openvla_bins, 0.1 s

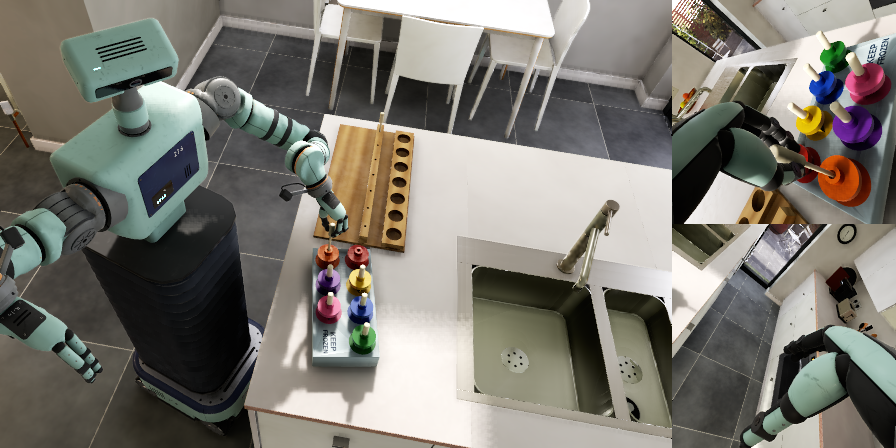R -366 176 672, -7 63 77, 89 39 -24, 81, tips 13 -10 103, 18 89 104, 3 90 105. L -10 16 1249, -7 63 77, -84 -45 29, 8, tips 13 -27 104, 20 -49 105, 5 -47 105. Base. Camera 1160, 8 -63 -77

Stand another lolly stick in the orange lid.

128 128 128 128 128 128 255 128 128 128 128 128 128 128 128 128 128 128 128 128 128 128 39 128 129 128 128 128 128 127 127 128 128 128 128
